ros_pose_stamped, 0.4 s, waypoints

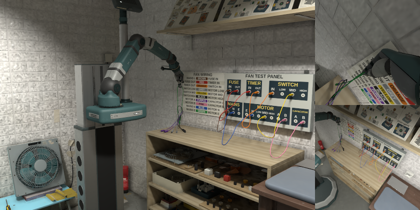R -87 676 308, 4 8 -100, -26 96 7, 0, tips 8 48 123, 18 42 122, 6 45 62. Base. Camera 1437 -798 457, -76 63 -14, 64 77 -1
pose: {position: {x: -0.0868, y: 0.6759, z: 0.3084}, orientation: {x: -0.131, y: 0.990, z: 0.038, w: 0.024}}
gripper: {position: 0.0000}
thumb: {thumb_x: 0.0083, thumb_y: 0.0482, thumb_z: 0.1229}
index: {index_x: 0.0182, index_y: 0.0421, index_z: 0.1224}
middle: {middle_x: 0.0064, middle_y: 0.0455, middle_z: 0.0620}
base: {forward: 0.0000, left: 0.0000, turn_left: 0.000}

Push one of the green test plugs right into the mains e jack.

pose: {position: {x: -0.0439, y: 0.6729, z: 0.3484}, orientation: {x: -0.098, y: 0.993, z: 0.068, w: 0.024}}
gripper: {position: 0.0001}
thumb: {thumb_x: 0.0184, thumb_y: 0.0735, thumb_z: 0.1111}
index: {index_x: 0.0233, index_y: 0.0206, index_z: 0.1096}
middle: {middle_x: 0.0065, middle_y: 0.0450, middle_z: 0.0621}
base: {forward: 0.0000, left: 0.0000, turn_left: 0.001}
